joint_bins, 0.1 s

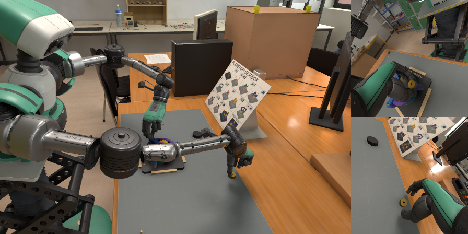R joints 95 23 -88 40 106 -51 -36, 738 -149 782, 0 0 -100, 71 71 0, 48, tips 15 16 124, 24 78 126, 6 78 125, -10 40 66, -22 39 60. L joints 104 41 -97 97 125 -71 -75, 456 58 829, 0 0 -100, 55 83 0, 20, tips 16 -28 124, 24 -63 125, 5 -63 125, -11 -43 56, -22 -42 51. Torso joints 156. Base. Camera 401 -784 1377, 16 86 -49, 98 -17 2

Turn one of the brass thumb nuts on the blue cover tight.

128 128 128 128 128 128 128 125 128 128 128 128 128 128 128 128 128 128 128 128 128 128 128 135 138 120 146 109 153 175 57 128 128 128 128 128 128 128 128 128 128 128 128 128 128 128 128 128 128 128
